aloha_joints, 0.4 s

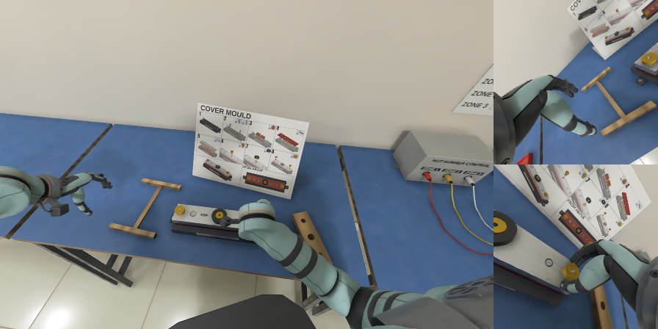R joints 9 11 -34 120 25 -133 114, 371 -149 73, 1 0 -100, 81 -59 1, 38, tips 12 14 104, 20 65 106, 6 65 106. L joints 48 75 -56 107 78 -49 41, 500 275 171, 1 -7 -100, -92 39 -4, 70, tips 13 2 104, 20 -81 105, 5 -81 106. Torso joints 320. Base. Head -16 45. Camera 98 -20 649, 64 -20 -74, -27 -96 2
[0.841, 1.303, -0.983, 1.869, 1.355, -0.853, 0.716, 0.86, 0.013, 0.002, 0.104, 0.020, -0.081, 0.105, 0.005, -0.081, 0.106, 0.155, 0.200, -0.602, 2.092, 0.432, -2.315, 1.987, 0.47, 0.012, 0.014, 0.104, 0.020, 0.065, 0.106, 0.006, 0.065, 0.106, 0.320, 0.000, 0.000, 0.000, -0.277, 0.781]

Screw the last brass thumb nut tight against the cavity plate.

[0.840, 1.304, -0.982, 1.869, 1.357, -0.851, 0.713, 0.86, 0.013, 0.002, 0.104, 0.020, -0.081, 0.105, 0.005, -0.081, 0.106, 0.273, 0.647, -0.742, 2.211, 0.658, -1.780, 1.526, 0.47, 0.012, 0.014, 0.104, 0.020, 0.065, 0.106, 0.006, 0.064, 0.106, 0.320, 0.000, 0.000, 0.000, -0.276, 0.780]
